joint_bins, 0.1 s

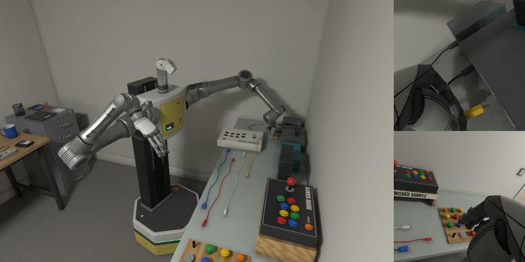R joints 4 84 49 132 -92 101 -121, 381 -381 333, 18 18 -97, 94 -33 12, 104, tips 9 -10 133, 25 112 135, 7 113 135, -11 113 131. L joints 86 75 -110 82 -103 82 -42, 574 549 29, 7 3 -100, 33 -94 -1, 0, tips 18 -42 122, 19 -59 123, 7 -48 71, -11 -46 63. Torso joints 643. Base. Camera 1080 -1024 904, -53 71 -47, 80 60 -1

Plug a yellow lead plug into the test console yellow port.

128 128 128 128 128 128 128 255 128 128 128 128 128 128 128 128 128 128 128 128 128 129 128 131 125 126 132 0 128 128 128 128 128 128 128 128 128 128 128 128 128 128 128 128
